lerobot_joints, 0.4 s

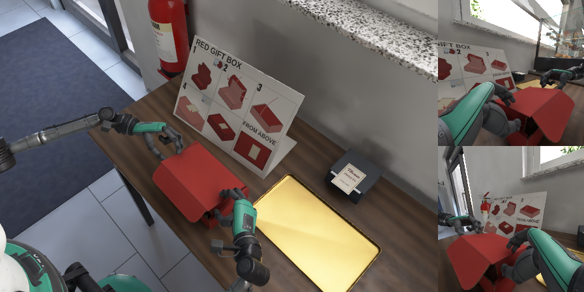R joints 10 13 10 107 72 -68 -11, 502 -148 96, 9 77 -63, 90 21 38, 34, tips 17 23 124, 24 72 126, 6 72 126, -10 40 66, -22 39 60. L joints 41 45 -45 88 122 -42 -27, 534 79 96, -13 -77 -63, -80 45 -39, 36, tips 15 -21 124, 24 -72 125, 6 -72 125, -10 -40 66, -22 -39 59. Torso joints 286. Base. Camera 219 -409 925, 42 39 -82, 64 -77 -3
{"right_j1.pos": 9.7, "right_j2.pos": 12.6, "right_j3.pos": 9.8, "right_j4.pos": 106.7, "right_j5.pos": 72.5, "right_j6.pos": -67.8, "right_j7.pos": -11.1, "right_grip.pos": 36, "right_thumb_x.pos": 17.0, "right_thumb_y.pos": 22.8, "right_thumb_z.pos": 123.8, "right_index_x.pos": 24.0, "right_index_y.pos": 72.1, "right_index_z.pos": 125.6, "right_middle_x.pos": 6.2, "right_middle_y.pos": 72.2, "right_middle_z.pos": 125.8, "right_ring_x.pos": -9.8, "right_ring_y.pos": 40.3, "right_ring_z.pos": 66.4, "right_little_x.pos": -21.5, "right_little_y.pos": 39.0, "right_little_z.pos": 59.5, "left_j1.pos": 41.5, "left_j2.pos": 45.2, "left_j3.pos": -44.6, "left_j4.pos": 87.8, "left_j5.pos": 121.6, "left_j6.pos": -41.6, "left_j7.pos": -27.2, "left_grip.pos": 37, "left_thumb_x.pos": 15.4, "left_thumb_y.pos": -21.3, "left_thumb_z.pos": 124.5, "left_index_x.pos": 23.5, "left_index_y.pos": -72.1, "left_index_z.pos": 125.4, "left_middle_x.pos": 6.0, "left_middle_y.pos": -72.3, "left_middle_z.pos": 125.4, "left_ring_x.pos": -10.1, "left_ring_y.pos": -40.1, "left_ring_z.pos": 65.8, "left_little_x.pos": -21.7, "left_little_y.pos": -38.9, "left_little_z.pos": 59.4, "t1.pos": 285.6, "forward.pos": 0.0, "left.pos": 0.0, "turn_left.pos": 0.0}

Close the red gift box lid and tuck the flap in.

{"right_j1.pos": 9.7, "right_j2.pos": 12.7, "right_j3.pos": 9.8, "right_j4.pos": 106.7, "right_j5.pos": 72.4, "right_j6.pos": -67.9, "right_j7.pos": -10.9, "right_grip.pos": 35, "right_thumb_x.pos": 15.7, "right_thumb_y.pos": 21.4, "right_thumb_z.pos": 124.8, "right_index_x.pos": 23.9, "right_index_y.pos": 71.9, "right_index_z.pos": 125.6, "right_middle_x.pos": 5.5, "right_middle_y.pos": 68.6, "right_middle_z.pos": 123.9, "right_ring_x.pos": -10.6, "right_ring_y.pos": 40.4, "right_ring_z.pos": 66.0, "right_little_x.pos": -21.2, "right_little_y.pos": 39.1, "right_little_z.pos": 59.1, "left_j1.pos": 50.7, "left_j2.pos": 56.1, "left_j3.pos": -51.7, "left_j4.pos": 101.7, "left_j5.pos": 105.4, "left_j6.pos": -34.2, "left_j7.pos": -1.0, "left_grip.pos": 42, "left_thumb_x.pos": 15.3, "left_thumb_y.pos": -19.2, "left_thumb_z.pos": 124.4, "left_index_x.pos": 23.5, "left_index_y.pos": -74.3, "left_index_z.pos": 125.4, "left_middle_x.pos": 6.6, "left_middle_y.pos": -74.5, "left_middle_z.pos": 125.2, "left_ring_x.pos": -10.2, "left_ring_y.pos": -40.1, "left_ring_z.pos": 66.3, "left_little_x.pos": -21.0, "left_little_y.pos": -38.9, "left_little_z.pos": 59.5, "t1.pos": 285.6, "forward.pos": 0.1, "left.pos": 0.0, "turn_left.pos": 0.0}
